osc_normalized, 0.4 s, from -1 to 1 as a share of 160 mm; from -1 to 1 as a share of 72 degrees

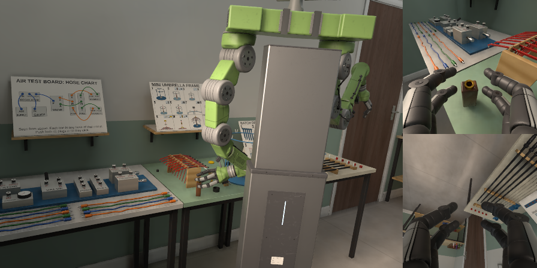R 428 -519 439, 35 -31 -88, 53 84 -9, 39, tips 18 -28 147, 18 27 146, -18 27 146, -18 -27 146. L 213 311 80, 10 92 -38, 99 -11 -1, 46, tips 18 31 147, 18 -31 147, -18 -31 147, -18 31 147. Base. Camera -1236 337 639, 98 -1 -22, 0 -100 7

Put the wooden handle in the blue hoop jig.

[0.000, 0.000, 0.000, 0.000, 0.000, 0.000, 0.37, 0.000, 0.000, 0.000, 0.000, 0.000, 0.000, 0.000, 0.000, 0.000, 0.000, 0.000, 0.000, -0.002, 0.015, -0.006, 0.000, 0.000, 0.000, 0.33, 0.000, -0.019, 0.000, 0.000, 0.019, 0.000, 0.000, 0.020, 0.000, 0.000, -0.020, 0.000, 0.000, 0.000, 0.000]
